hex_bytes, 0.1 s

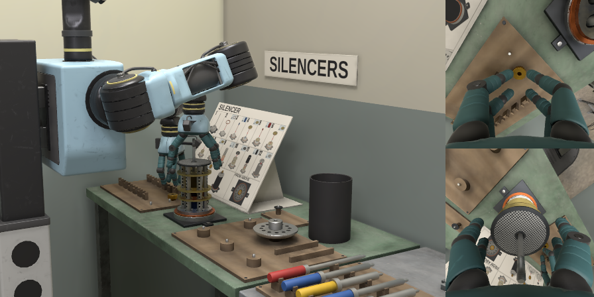R -77 354 1681, 0 100 0, -98 0 18, 112, tips 19 -65 131, 19 64 131, -19 65 131, -19 -64 131. L -151 440 1843, 0 100 0, -29 0 -96, 19, tips 19 18 131, 19 -18 131, -19 -18 131, -19 18 131. Base. Camera 502, 0 18 98, 100 0 0

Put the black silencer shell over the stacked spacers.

7FC7FE7F7800800800000800800800800800800800800800800800800800800800800800800D36800800800800800800800800800800800800800800800
